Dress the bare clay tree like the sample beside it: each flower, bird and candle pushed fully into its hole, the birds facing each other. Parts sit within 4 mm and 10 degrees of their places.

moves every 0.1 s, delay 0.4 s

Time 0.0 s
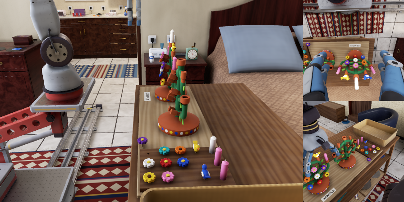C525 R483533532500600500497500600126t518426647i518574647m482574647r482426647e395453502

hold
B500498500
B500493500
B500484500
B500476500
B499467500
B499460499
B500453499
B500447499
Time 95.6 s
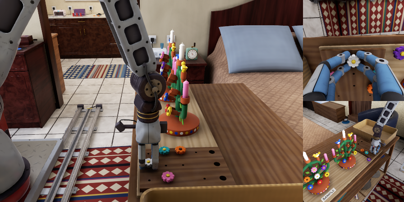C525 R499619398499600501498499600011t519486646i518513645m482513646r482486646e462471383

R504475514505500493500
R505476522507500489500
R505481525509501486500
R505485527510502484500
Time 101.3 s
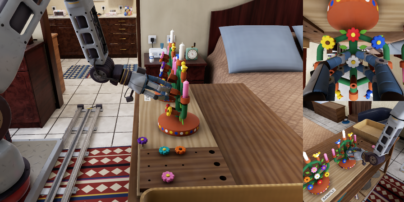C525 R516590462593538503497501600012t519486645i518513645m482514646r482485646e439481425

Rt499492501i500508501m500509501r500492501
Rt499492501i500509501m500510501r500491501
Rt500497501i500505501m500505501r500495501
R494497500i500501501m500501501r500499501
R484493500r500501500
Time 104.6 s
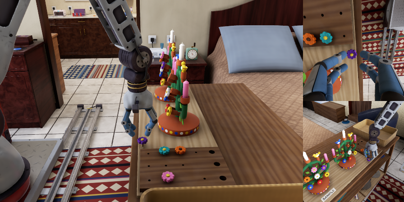C525 R492611427501600501400501501031t519476646i518524647m482523647r482477646e451469396

hold
R501501501
R504506502
R508511503499499499500
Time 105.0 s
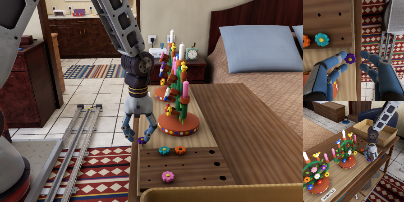C525 R491614426499600499400499500031t519476646i518524647m482523647r482477646e453471397

R507513502
R503511501t500501500i500498500m500498500r500501500
R501506500t500505500i500494500m500495500r500505500
R500503500t500508500i500491500m500491500r500508500
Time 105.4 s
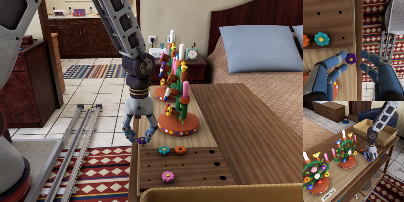C525 R493616427499600499400499500031t519476646i518524647m482523647r482477646e455472398

Rt500511500i500489500m500489500r500511500
Rt500502499i500496499m500496499r500503499
Rt500506497i500490496m500491496r500509496
Rt500509496i500484493m500484493r500516493
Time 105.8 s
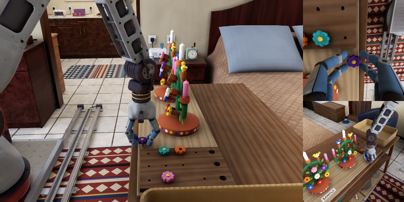C525 R494619427500600499400500499022t519481646i518519647m482519647r482480647e457474400

Rt500512495i500482492m500482492r500519492
R500498500i500484493r500517493
R500490500m500487494
R500482500501501500500t498509496m500488495
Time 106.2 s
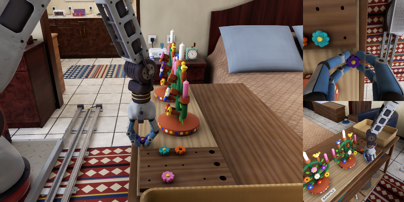C525 R494620427500600499400500499010t519486645i518513645m482513645r482486645e457474400

R501476502505506497500
R503476503509512494500
R503479504512517492500
R504484505513520491500
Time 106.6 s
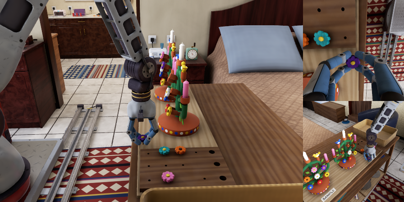C525 R494616427500600499400500499007t520488645i518511645m482510644r482487645e455472398

R504486507514521490500
R504487508514521490500
R504487508514521490500
R504487509514521490500
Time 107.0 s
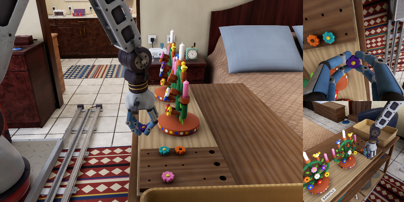C525 R495608429511599513403508521007t519488645i518511645m482511645r482487645e447466391

R504486509513521489500
R505486510513521488500
R505486510512520488500
R505486511512519488500
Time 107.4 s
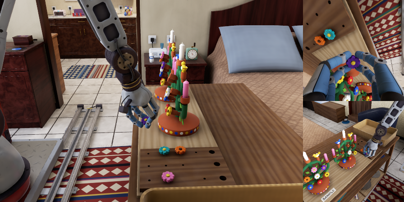C525 R498602433531592525415514551007t519488645i518511645m482511645r482487645e441463388

R504485510511518488500
R505485511511518487500
R504486510510518486500
R504486511510517486500
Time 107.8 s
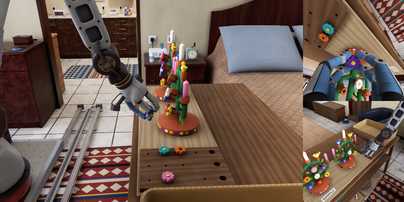C525 R500596437552580528436516575007t519488645i518511645m482511645r482487645e437462390

R504486510509517486500
R505485511509516485500
R505486510509516485500
R505486510509515485500
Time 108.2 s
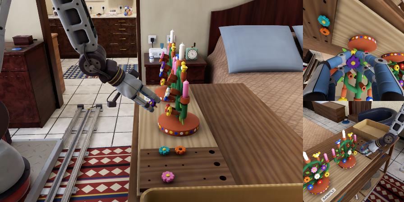C525 R502590441572565523460513590007t519488645i518511645m482511645r482487645e434463397

R504486510508514486500
R504487509507512488500
R507490506505509492500
R510495503503505496500
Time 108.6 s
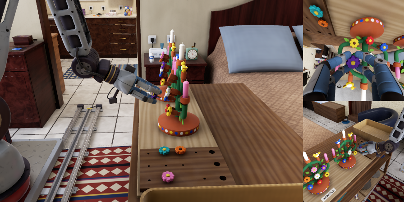C525 R505584445588547512483507598007t519488645i518511645m482511645r482487645e432467407

R509499501501502498500
R507501501
R504502500
hold
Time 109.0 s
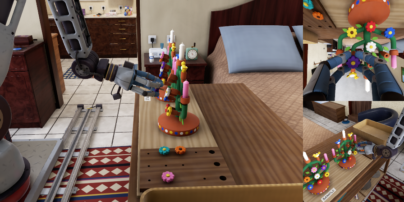C525 R508580447593536503497501600007t519488645i518511645m482511645r482487645e432470413

hold
hold
R501500500
R503501501500500501500
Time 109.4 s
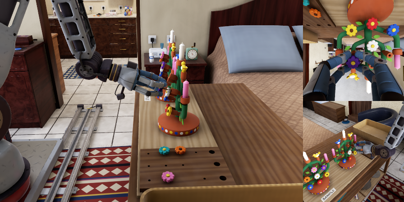C525 R510580447594535502497501600007t519488645i518511645m482511645r482487645e434471414

R505501501
R505501501500500501500
R505502501500500501500
R505502501
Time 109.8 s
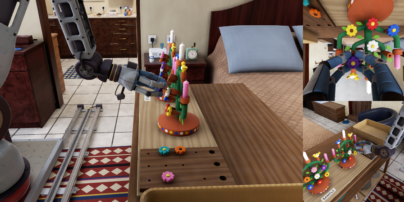C525 R510580447594535502497501600007t519488645i518511645m482511645r482487645e434471414

R506502500
R505502500
R505502500
R504502500
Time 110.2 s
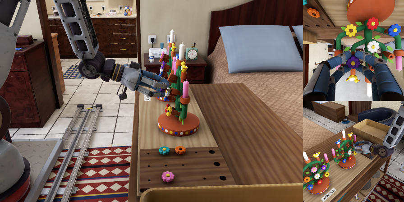C525 R513581448593536502497501600007t519488645i518511645m482511645r482487645e435472413

R505503500
R505503500
R505503500
R505503500
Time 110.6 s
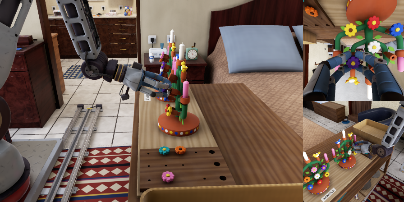C525 R515581448593536502497501600007t519488645i518511645m482511645r482487645e437472414

R505503500
R505503500
R504503500
hold
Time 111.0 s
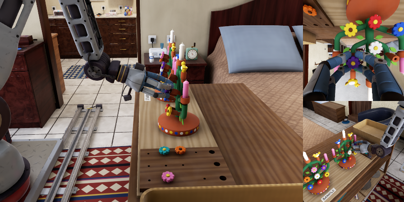C525 R516582448593536502497501600007t519488645i518511645m482511645r482487645e438473414

hold
R500500500
hold
hold
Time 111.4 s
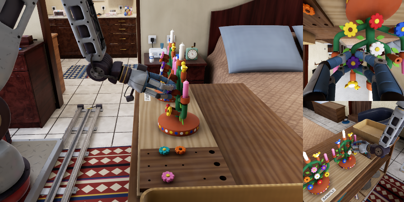C525 R518583448593536502497501600007t519488645i518511645m482511645r482487645e439474414

hold
R500500500
hold
hold
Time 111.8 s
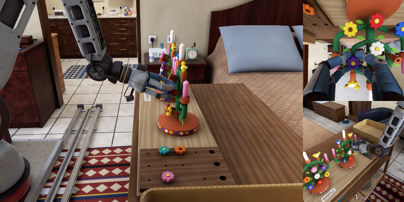C525 R518583448593536502497501600007t519488645i518511645m482511645r482487645e439473414

hold
hold
R500500500
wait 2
Ri501486493m501487494r501515493
Rt499506498i501490496m501492497r501510496
Rt500501499i500498499m500498499r500503499
Rt500499500i500501500m500501500r500499500
hold
Rt500499500r500499500
Ri500501500m500501500
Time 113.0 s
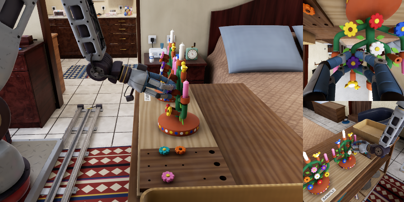C525 R518582448593536502497501600008t519488645i518511645m482511645r482487645e439473414

Rt499496500i500504500m500504500r500496500
Rt499492501i500509501m500509501r500493501
Rt499490501i500510501m500511501r500491501
Rt499493501m500508501
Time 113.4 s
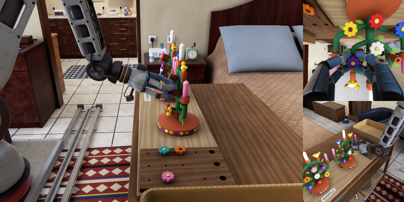C525 R518582448593536502497501600011t520486645i518513645m482513645r482485645e439473414

R497499500t500498501i500503501m500503501r500498501
R488496500
R482493496501499502500i500499500
R485489484505498506500
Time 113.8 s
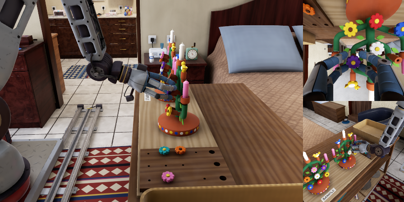C525 R518583448593536502497501600030t519477646i518522646m482522646r482477646e439473414

R492489473508496511500t500499500i500501500m500501500r500499500
R498492470510496515500i500501500
R503499473510496517500
R506505475510497517500
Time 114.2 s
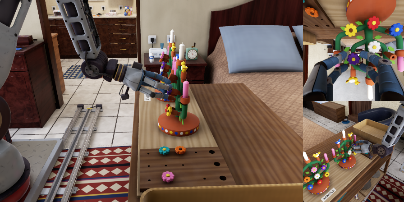C525 R513580446592539504496498600030t519477647i518523647m482523647r482478647e435469410

R507509475509498518500
R507512476507499519500
R507514477505499520500
R507517478503499520500
